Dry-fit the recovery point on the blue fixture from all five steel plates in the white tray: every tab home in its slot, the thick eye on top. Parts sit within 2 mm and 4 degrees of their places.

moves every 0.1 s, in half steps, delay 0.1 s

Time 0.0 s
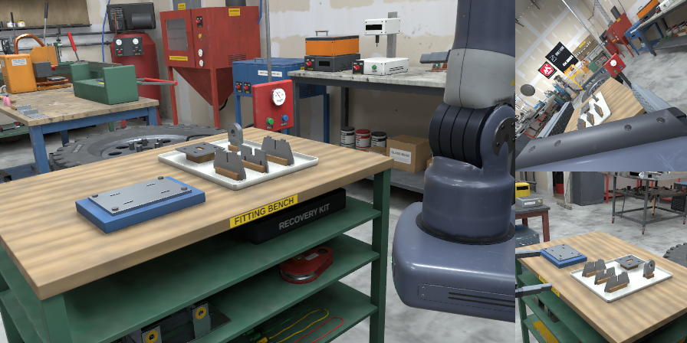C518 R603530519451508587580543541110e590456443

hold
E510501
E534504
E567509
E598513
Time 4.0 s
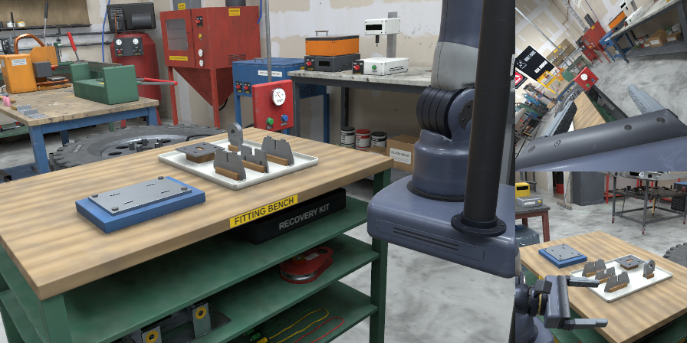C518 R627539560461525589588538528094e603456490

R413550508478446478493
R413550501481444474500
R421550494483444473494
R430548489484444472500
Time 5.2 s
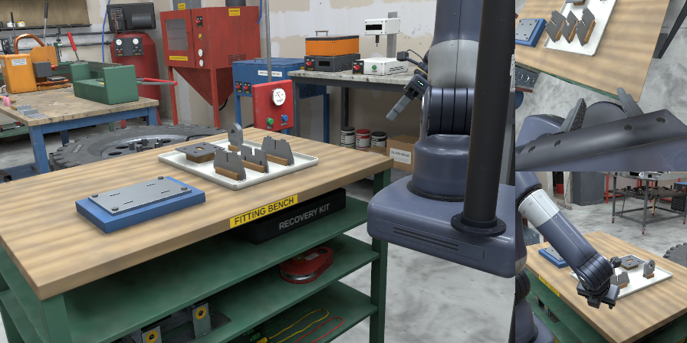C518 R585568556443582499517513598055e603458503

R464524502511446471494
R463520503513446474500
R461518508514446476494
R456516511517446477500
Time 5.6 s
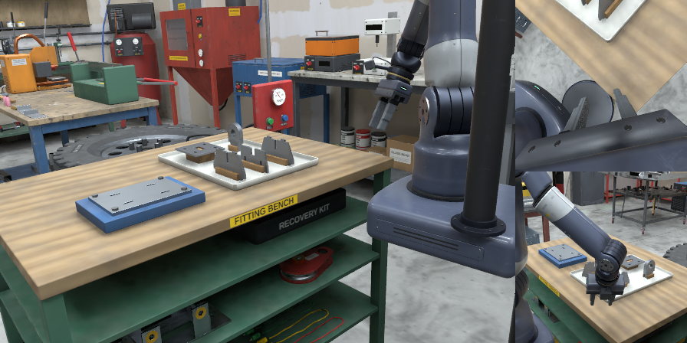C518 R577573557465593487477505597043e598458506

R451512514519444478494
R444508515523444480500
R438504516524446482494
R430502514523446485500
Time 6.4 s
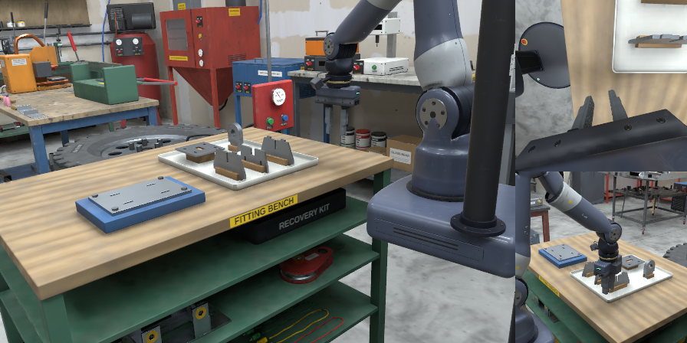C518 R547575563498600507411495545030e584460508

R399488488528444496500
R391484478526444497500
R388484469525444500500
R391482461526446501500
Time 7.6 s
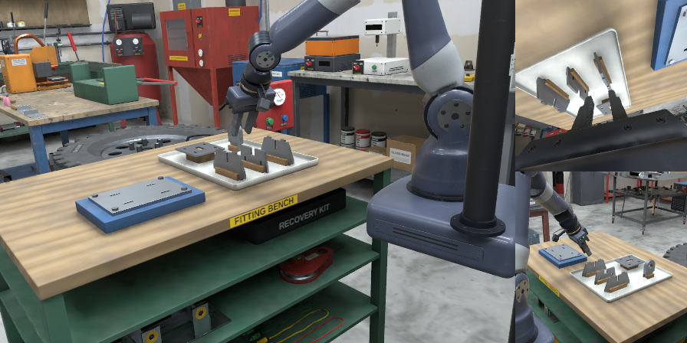C518 R486565538469586541419499441030e568462496

R484496484503490501500
R493496492
R499498498
R503498501501500502500
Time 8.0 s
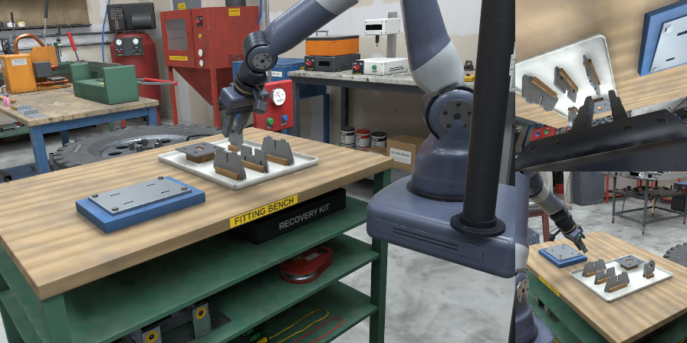C518 R482564534466585541423500436030e567462495

R503500501
hold
hold
hold
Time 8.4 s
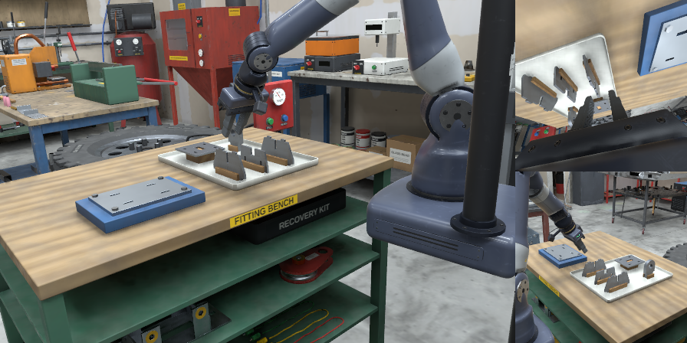C518 R482565534466584541423500436030e567462495

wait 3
R501508511
R501520522
R499538535502500499500
R499550542
R491554542
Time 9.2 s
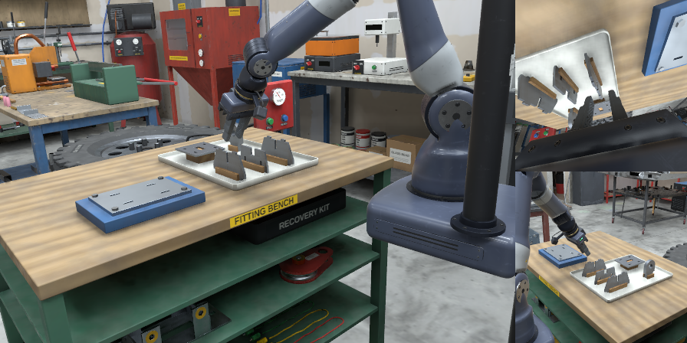C518 R482571540467584542423501436030e561465499

R487552535500500500500
R485548527
R485540522
R490528515
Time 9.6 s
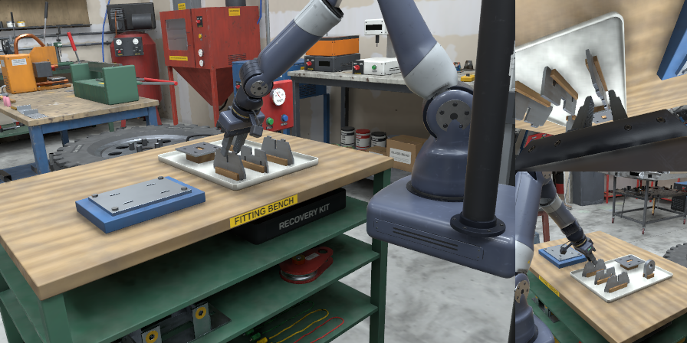C518 R479583547467585542423501436030e552471504

R494518510
hold
R501500502
hold
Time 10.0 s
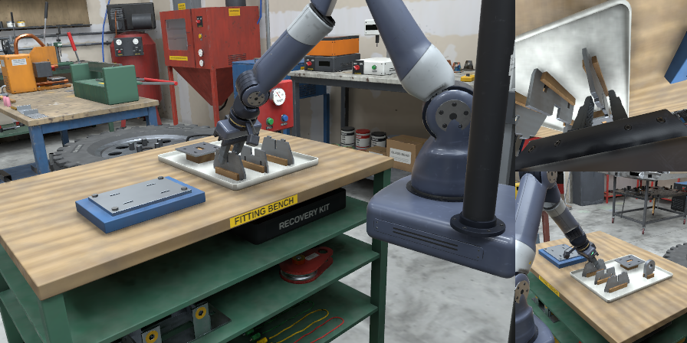C518 R477586549467585542423501436030e550473505

R502498499500500500470
hold
hold
hold
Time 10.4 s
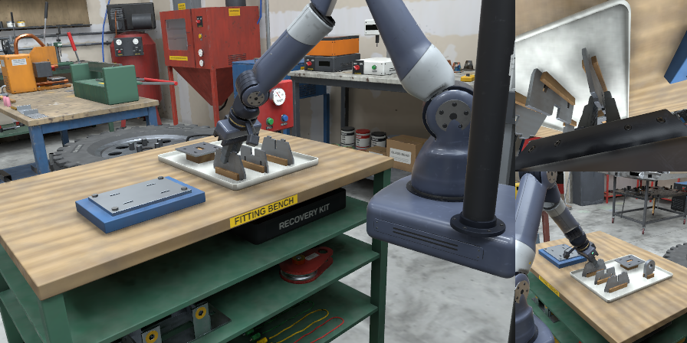C518 R477586549467585542423501436007e550473505

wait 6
R505498502
R506498503
hold
hold
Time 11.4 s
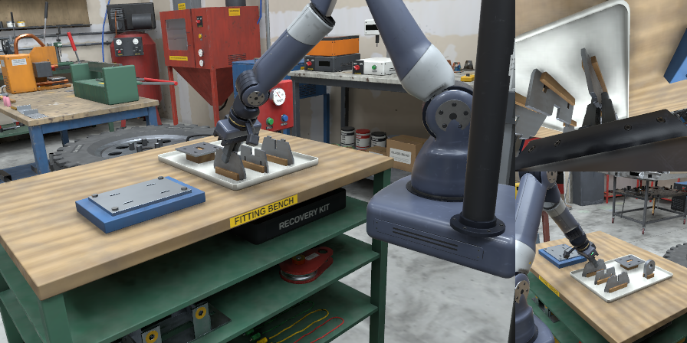C518 R477586549466585541423500437006e550473505

R505482502
R505462502
R505436502
R503416501
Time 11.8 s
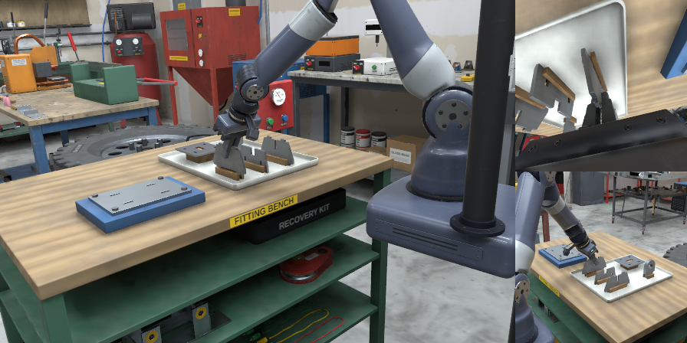C518 R477581549467585541423501437006e552471504

R493400495500494500500
R483398487500486500500
R471424477501476502500
R460460470501466502500
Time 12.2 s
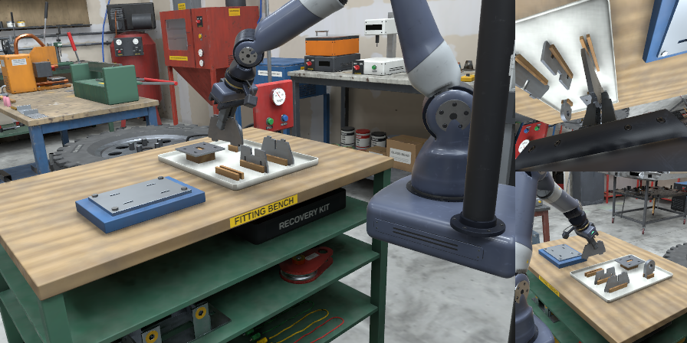C518 R474560546463585538430501429006e563465500

R455484466500464500500
R455492465498464501500
R455496465499462503500
R455496465501462502500
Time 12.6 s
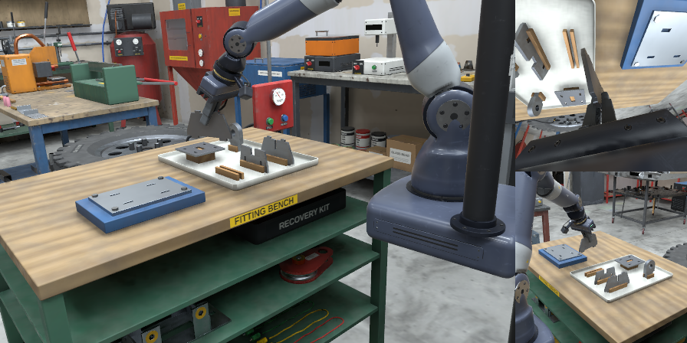C518 R465558539455585527449501414006e561465500

R457496465501464502500
R459496464498462501500
R459496464498462501500
R458496466501464502500
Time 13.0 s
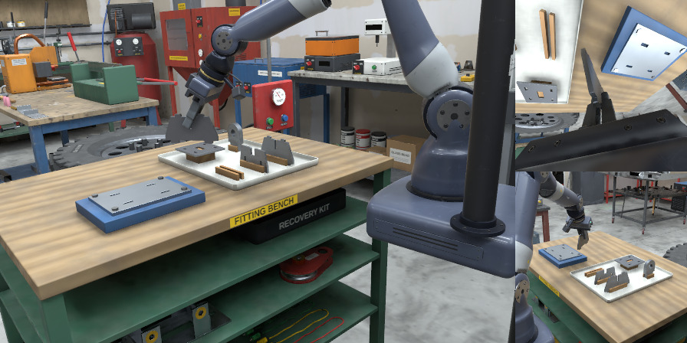C518 R455558532449585513476500403006e557468501

R459496464501464502500
R459494464498462501500
R461496467498462501500
R461496467501464502500
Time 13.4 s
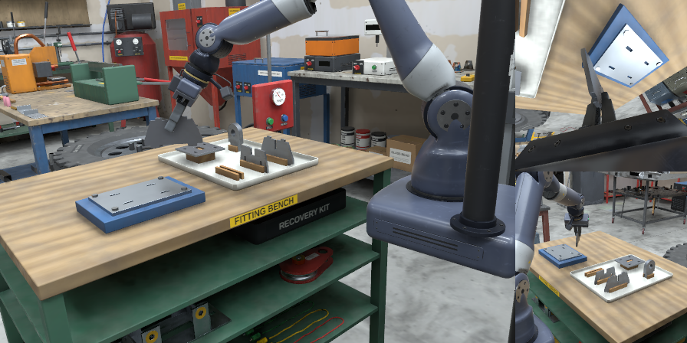C518 R443559523447585496508500400006e548473503

R462496464501464502500
R462494464498464501500
R462494464498464501500
R462496464501462502500
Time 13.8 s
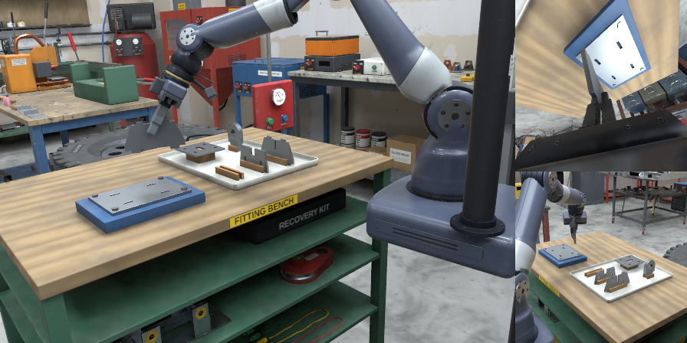C518 R435558516450585483531500405006e542478504

R464498465501464502500
R465502467498464501500
R470524471498468501500
R476550477498476501500
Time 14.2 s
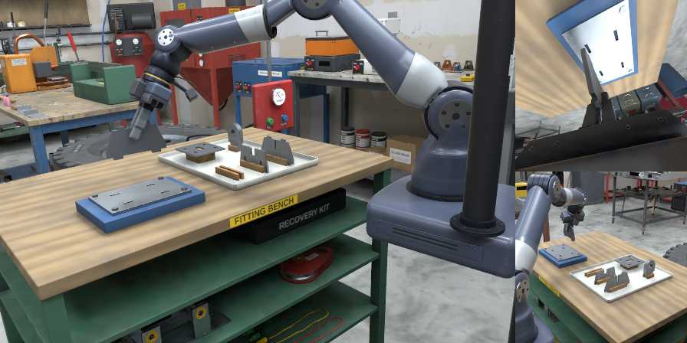C518 R426561508457585469559499419006e530490505

R486558487501488502500
R498552497501496502500
R504536500
R504522500
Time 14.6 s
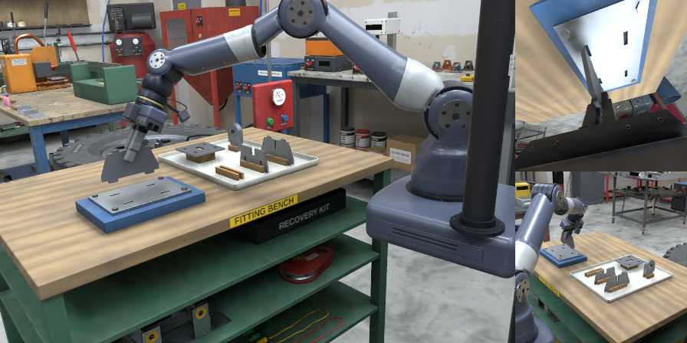C518 R424573506459585466563500423006e526496506

R503508501
hold
hold
hold
hold
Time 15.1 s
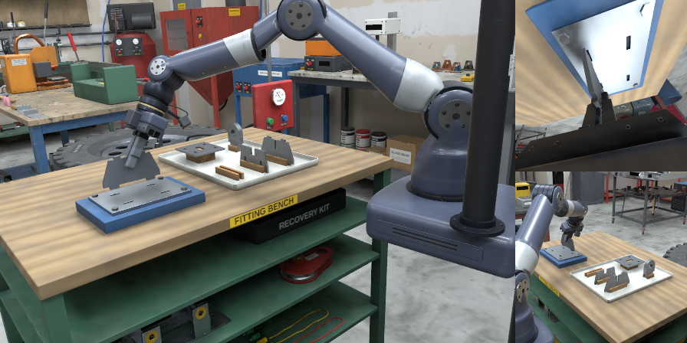C518 R424575506459585466563500422006e525497506

hold
R502494499
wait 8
R503502501
R503508501502500499500
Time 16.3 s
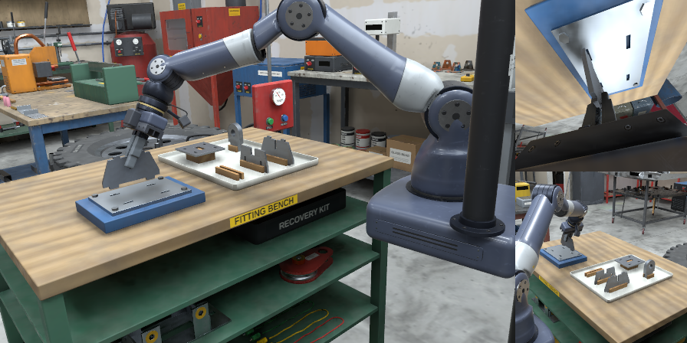C518 R423575506459585466563500422006e525497506

R503510501
R503508501
R504510500
R503510501
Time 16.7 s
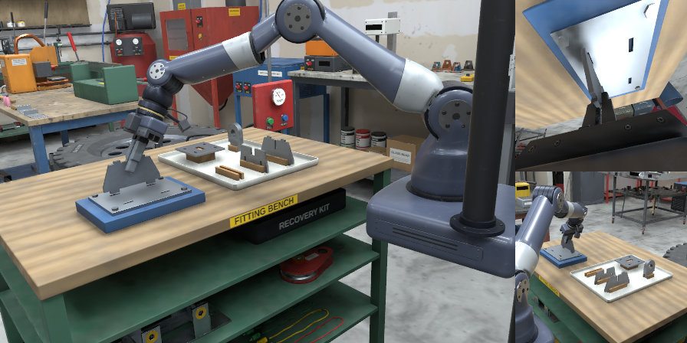C518 R423578506460585467563500422006e525498506

R503508501
R504506503
R505500502
hold
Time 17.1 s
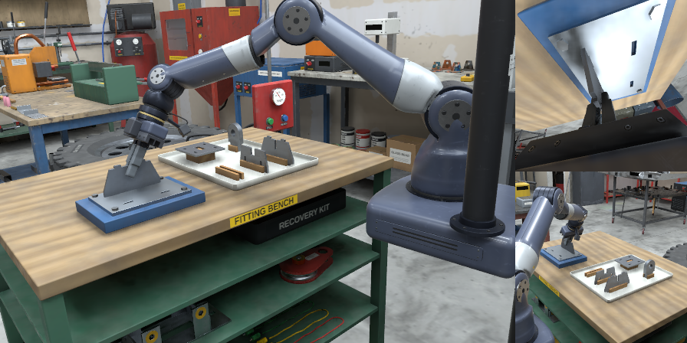C518 R423580506459585467563500422006e524499506

hold
R504500500500500500524
hold
hold
R503498501
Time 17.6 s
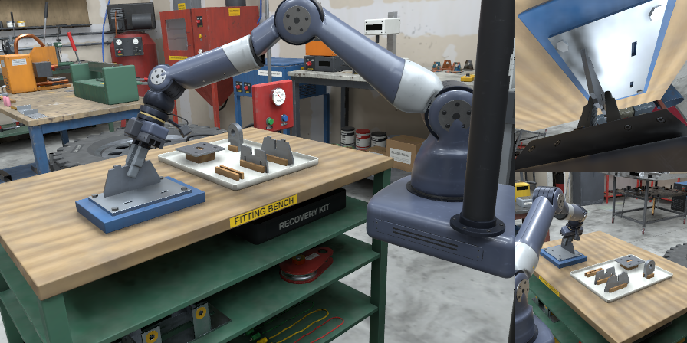C518 R423580506459585467563500422026e524499506

hold
hold
R505490502
R513476507
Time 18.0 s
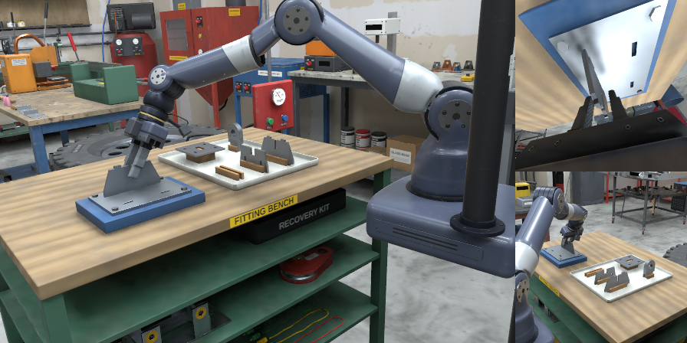C518 R424580506459585467563500422030e524499506

R523458517
R533440525
R549438539500500500506
R567450554
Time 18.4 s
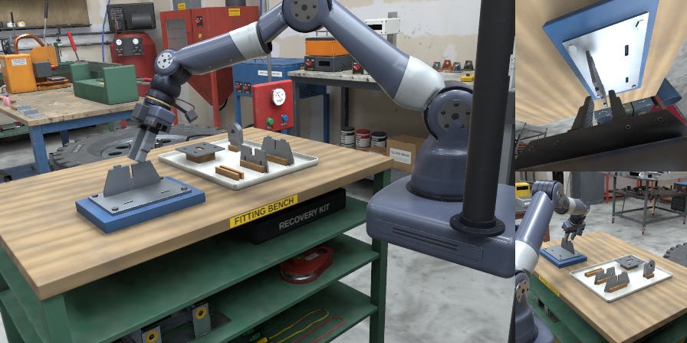C518 R431569512459585467563500422032e531490508

R578470562500500500511
R582484564
R586492567502500499506
R586494567
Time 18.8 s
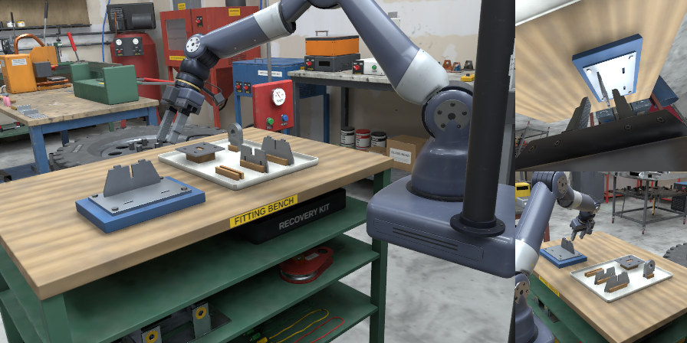C518 R448565526459585467563500422049e543480513

R586494567500500500507
R586494567
R584492568501498497507
R583492566501498497500
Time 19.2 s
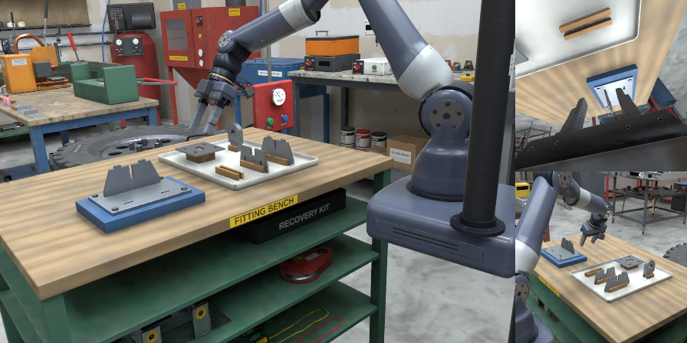C518 R467563540460585467563500423063e553474518

R586494567502500499506
R585494565
R584494568500500500507
R583496566
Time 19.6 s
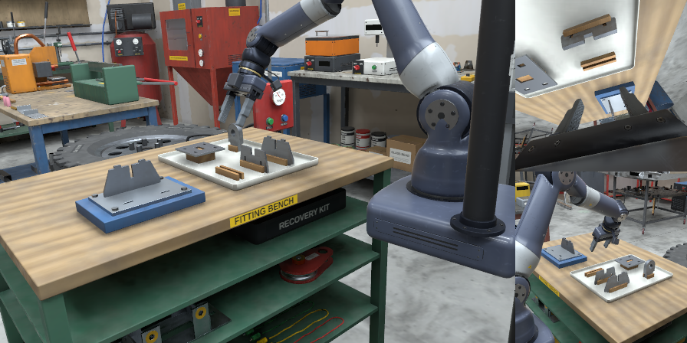C518 R486562555459585467563500423076e563471522

R583494566502500499506
R586494567
R583494566499500498506
R577496560499498498500
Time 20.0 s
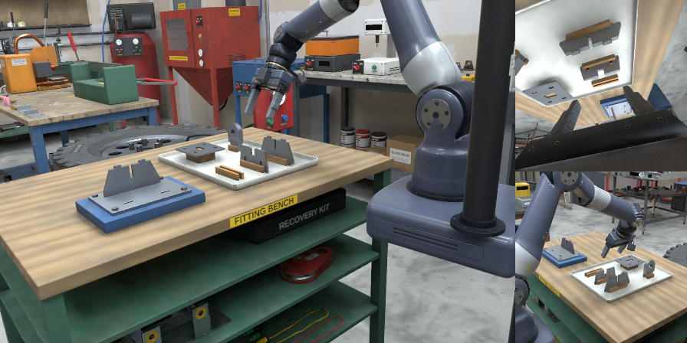C518 R504561569460585467563500423088e571470528

R568502551502498499504
R552510540
R533516525
R511518508
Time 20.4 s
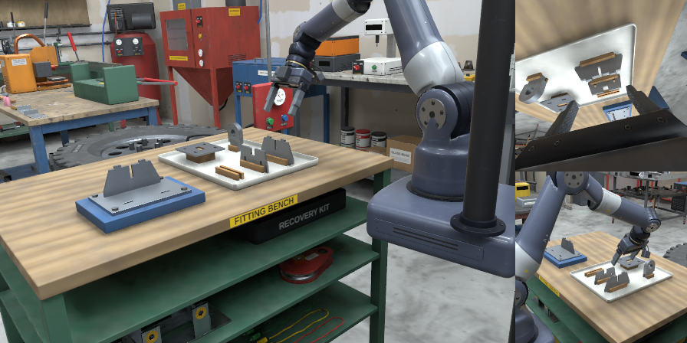C518 R515563578460586467564500423092e574471531

R499514498
R498506497
hold
hold
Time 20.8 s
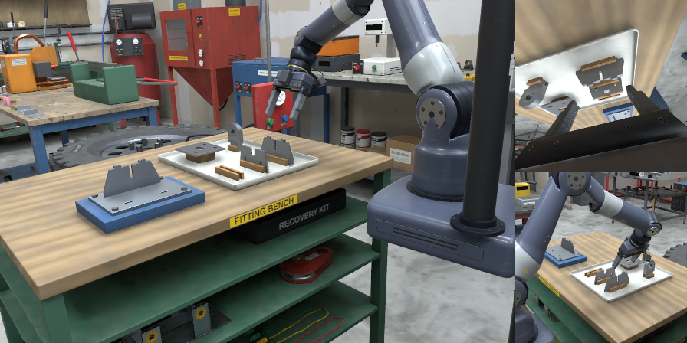C518 R516565578460586467564500423092e574472533

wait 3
R501500497
hold
R499500498
hold
hold
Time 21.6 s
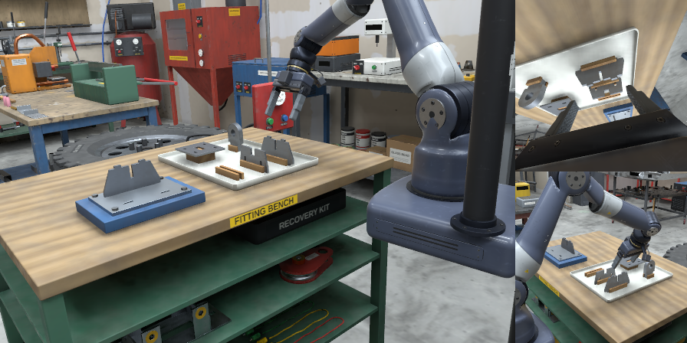C518 R515565578460586467564500423092e574472533

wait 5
R501512493
R499526487
R492538482498502501500
R485544481
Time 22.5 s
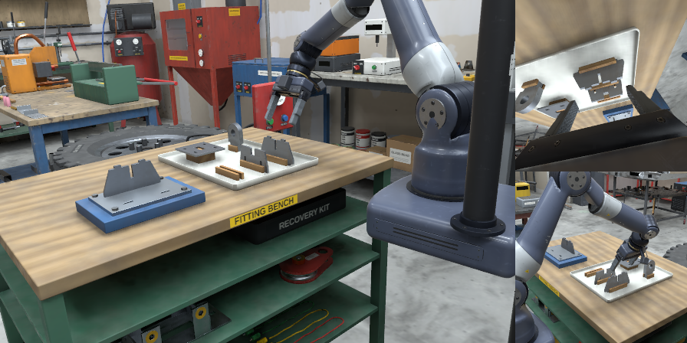C518 R515569576460586467564500423092e573473533

R485538486
R489528488
R492518491
R496512493
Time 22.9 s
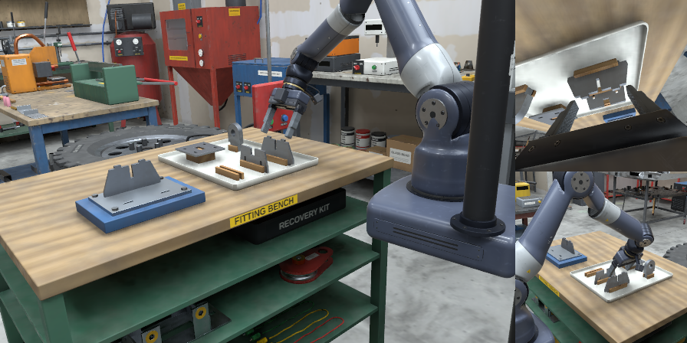C518 R511578573460585467563500423092e570475535

hold
hold
R502498499500500500460
R500498500500500500460
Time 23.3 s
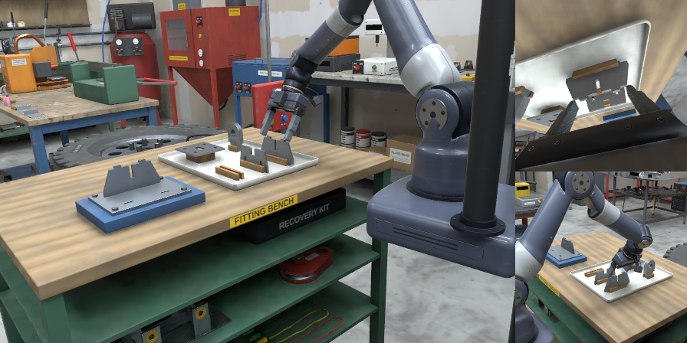C518 R511578572460585467563500423091e569475535

R500500500500500500460
R502500499500500500460
R503500501500500500490
R503500501500500500490
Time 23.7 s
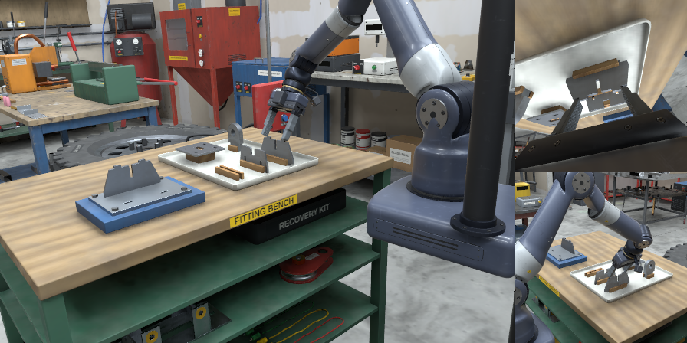C518 R511578572460585467563500423076e569475535

R502500499502500499490
hold
hold
R502498499500500500500
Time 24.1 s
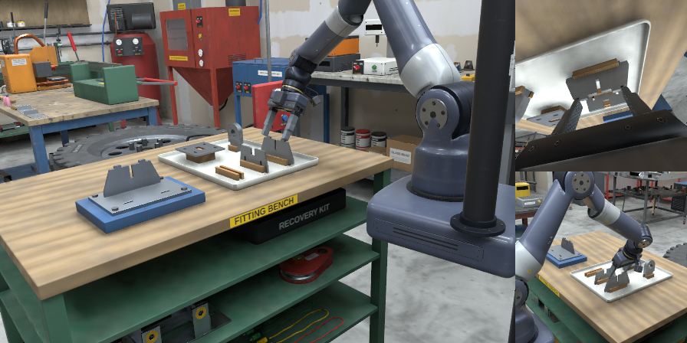C518 R511578572460586467563500423076e569475535

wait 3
R502484499
R502466499
R502440499
R502418499
R497404495500502500500
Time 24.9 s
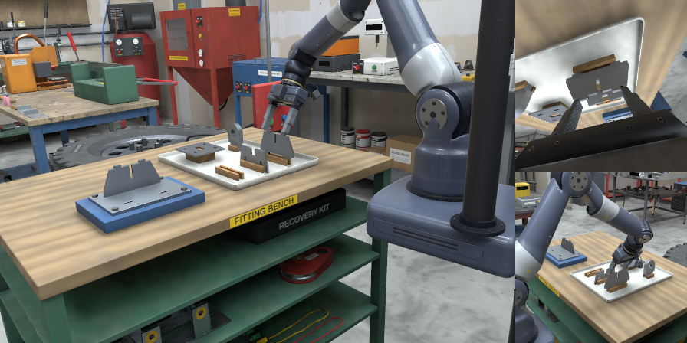C518 R511570572461586467563499423076e572471530

R488402486498506501500
R470420467499518503500
R453448449501528502500
R443472440500532500500
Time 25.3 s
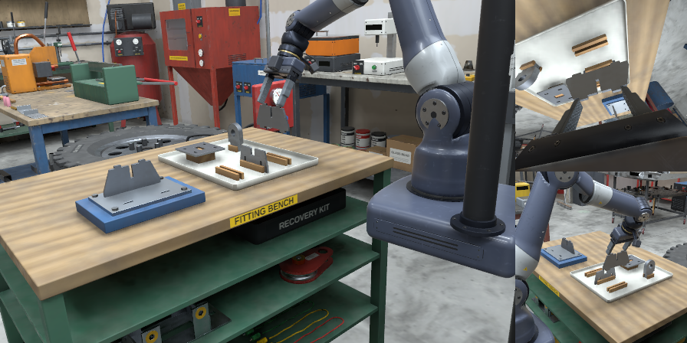C518 R507553569458586470558499418076e575467523

R442490438498534501500
R441496437498536501500
R442496438500536500500
R442496438500536500500
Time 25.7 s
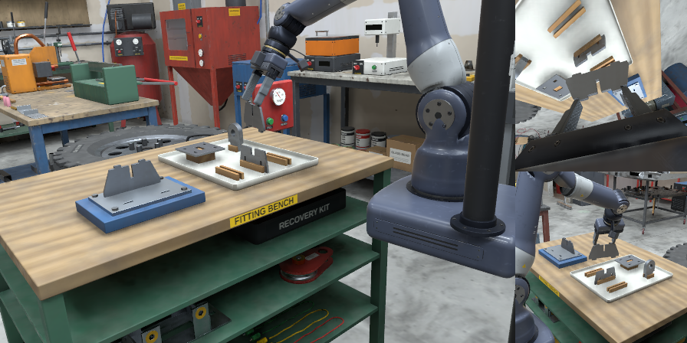C518 R494550556452586482534500406076e576463512

R442498438500536500500
R442498438500536500500
R445496439498534501500
R445496439498534501500
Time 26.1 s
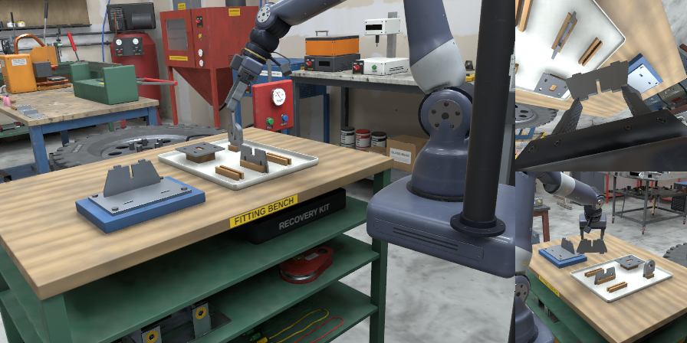C518 R478550541449586499504501400076e573461502

R444496437500536500500
R444498437500536500500
R444498437499536503500
R445496439499536503500
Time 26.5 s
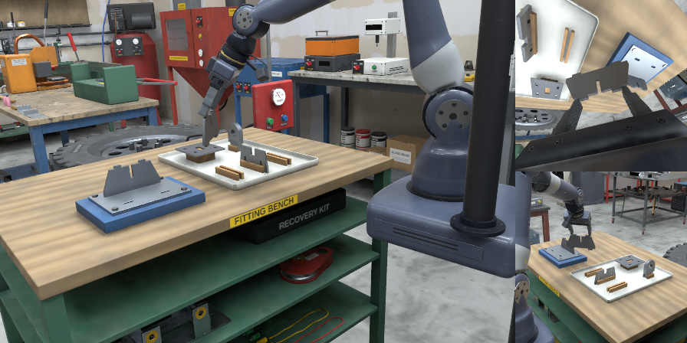C518 R467550529450586511481502402076e569462498

R447496438498536501500
R444496437498536501500
R445498439498536501500
R448498440498534501500
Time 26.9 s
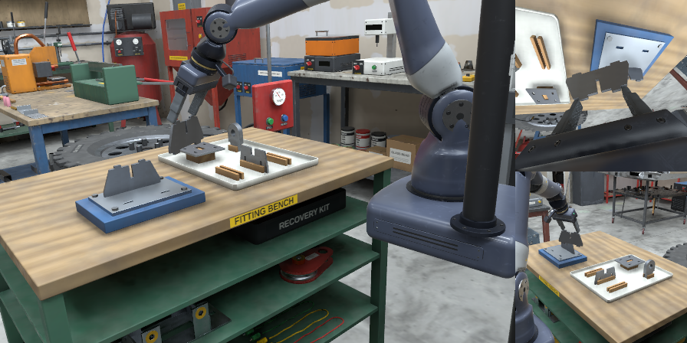C518 R452550514455585526452502413076e555468490

R450498439501534502500
R450504439501536502500
R450516441498534501500
R462538457498524501500
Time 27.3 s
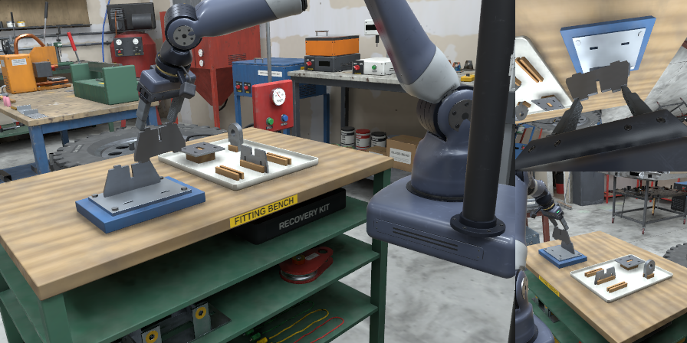C518 R440551500464585538430502429076e541478482

R477556472501516502500
R490558487
R500550496
R505536502
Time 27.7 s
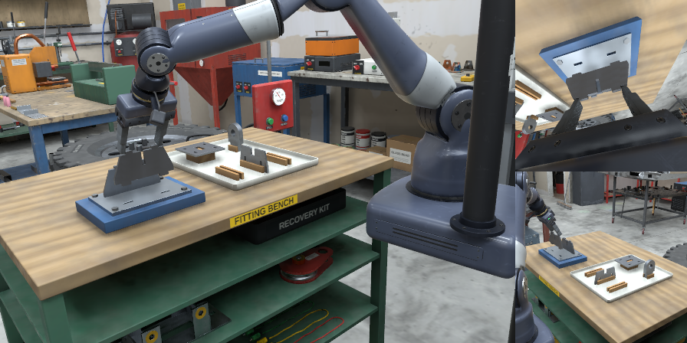C518 R434562495467585542423501437076e534484479

R504522500
R503508501
hold
R503494501500502500500
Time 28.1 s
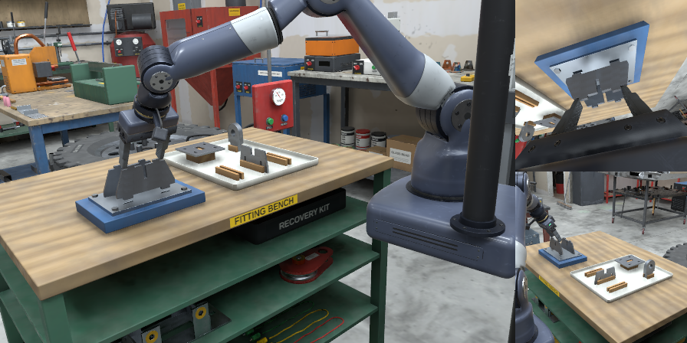C518 R435568495467585541423501436076e533486479

hold
hold
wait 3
R504496503
hold
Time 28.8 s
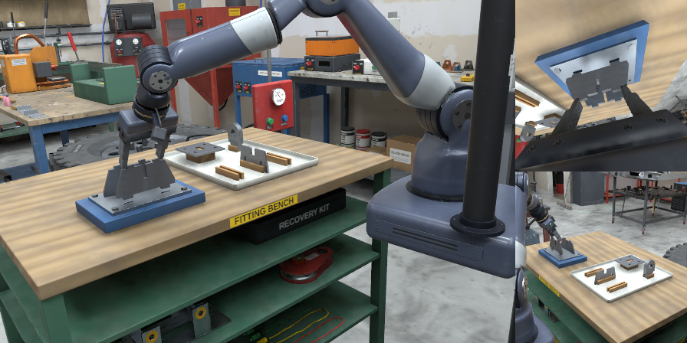C518 R435568495467585542422501437076e532486479

hold
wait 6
R502502499
R502508499497500499500
R502510499
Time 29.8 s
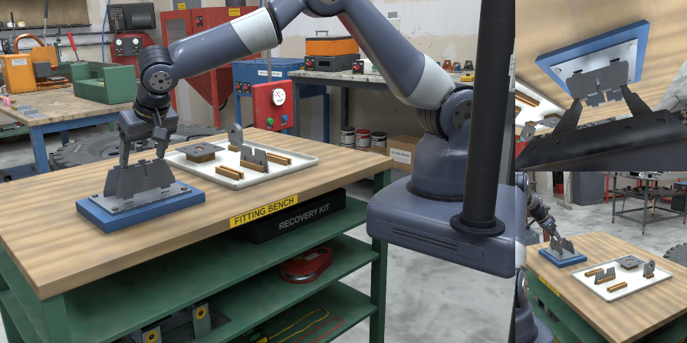C518 R435568495467585542422501437076e532486479

R503508501
R503508501
R503510501
hold
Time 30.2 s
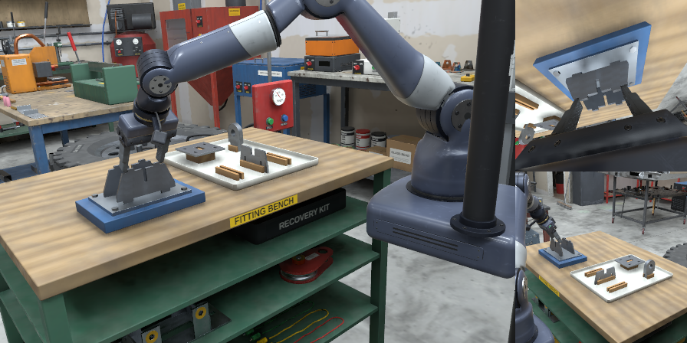C518 R434570495468585541422501437076e531487479

hold
R503502501500500500500
R504492500
R503490501
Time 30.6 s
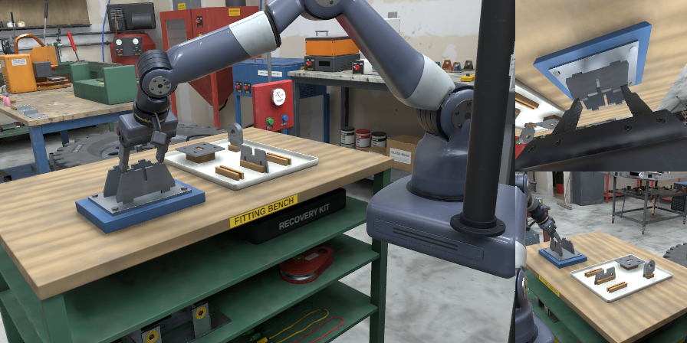C518 R434570495468585542422501437076e532487479

R503490501501500502500
R502496499
R503500498
R503502501
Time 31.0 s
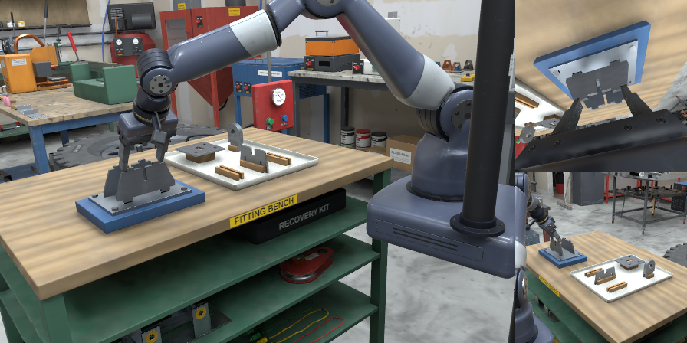C518 R434570495467585542422501437076e532487479

R503502501
R502500499
hold
hold
